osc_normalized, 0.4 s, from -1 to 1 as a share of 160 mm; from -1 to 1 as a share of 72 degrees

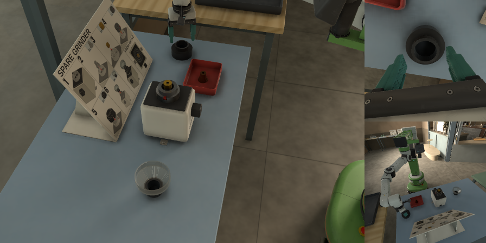R 986 14 81, 0 0 -100, 80 60 0, 72. Camera 424 1096 981, 30 -58 -75, -89 -46 0

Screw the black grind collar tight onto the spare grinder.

[0.000, 0.001, -0.147, 0.000, 0.000, 0.000, -0.54]
